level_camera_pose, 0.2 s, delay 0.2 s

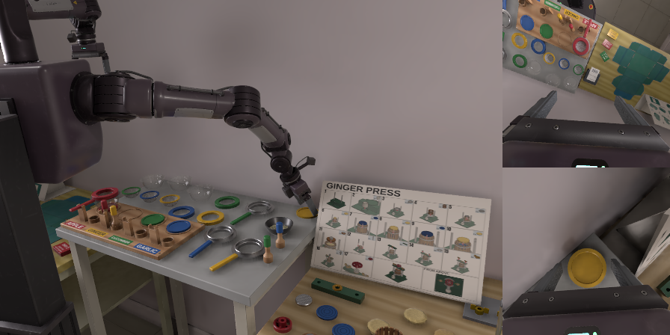R 157 606 1272, 41 90 15, 35 0 -94, 92. L -598 140 1514, 0 100 0, -97 0 25, 110. Base. Camera 636, -2 33 94, 100 7 0
R539652568541590515535500406092 L350535629500600500403500525110 B500500500

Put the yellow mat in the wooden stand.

R539655568541590515535500406066 L350535628
